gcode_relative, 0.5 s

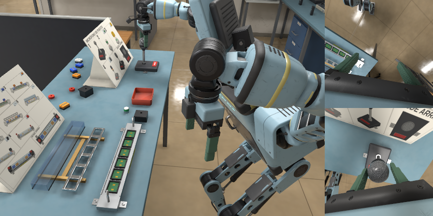R 323 -743 1023, 1 -1 -100, 10 -100 1, 63. L 440 345 1174, 0 0 -100, 0 100 0, 110. Base. Camera 679 820 1604, -25 -80 -55, -96 28 1

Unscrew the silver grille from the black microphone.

T1 G91 G1 X1.0 Y0.5 Z-0.1 A0.8 B-0.5 C-57.9 S62.7
